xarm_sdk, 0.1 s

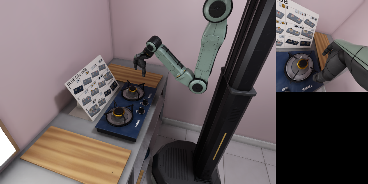R 441 -141 244, -1 2 -100, 62 -79 -2, 58, tips 20 4 149, 19 109 150, 8 52 89, -13 49 79. Base. Camera 293 899 865, 12 -79 -61, -99 -16 1
arm.set_servo_cartesian([440.7, -140.8, 243.8, -178.9, 0.0, 38.2])
arm.set_gripper_position(425)
arm.move_thumb(19.7, 3.9, 148.9)
arm.move_index(19.4, 108.8, 149.9)
arm.move_middle(8.0, 52.4, 89.0)
arm.move_ring(-13.3, 48.6, 79.2)
base.move(0.0, 0.0, 0.0)

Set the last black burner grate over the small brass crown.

finish()
